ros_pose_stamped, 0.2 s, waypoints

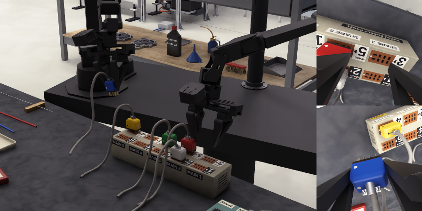R 352 -208 173, 30 19 -93, 19 95 26, 33. L 398 85 101, 25 -2 -97, 16 99 2, 45. Camera 1427 526 678, -80 -44 -40, -48 88 -1
right_pose: {position: {x: 0.3516, y: -0.2076, z: 0.1727}, orientation: {x: 0.112, y: 0.977, z: 0.115, w: 0.141}}
right_gripper: {position: 0.0328}
left_pose: {position: {x: 0.3982, y: 0.0855, z: 0.1008}, orientation: {x: 0.081, y: 0.989, z: 0.002, w: 0.127}}
left_gripper: {position: 0.0452}

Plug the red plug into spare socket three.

right_pose: {position: {x: 0.3684, y: -0.2269, z: 0.1704}, orientation: {x: 0.118, y: 0.976, z: 0.124, w: 0.138}}
right_gripper: {position: 0.0228}
left_gripper: {position: 0.0463}
